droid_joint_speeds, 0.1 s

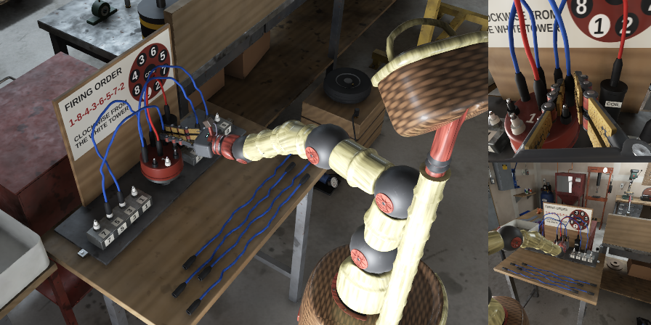R joints 34 -7 95 46 137 43 29, 744 -322 172, 98 -10 -15, -10 -99 1, 16. Torso joints 168. Base. Camera 52 937 1440, 23 -67 -70, -95 -32 0

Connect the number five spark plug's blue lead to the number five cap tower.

[0.00, 0.00, 0.00, 0.00, 0.00, 0.00, 0.00, 0.76, 0.000, 0.000, 0.000, 0.00]
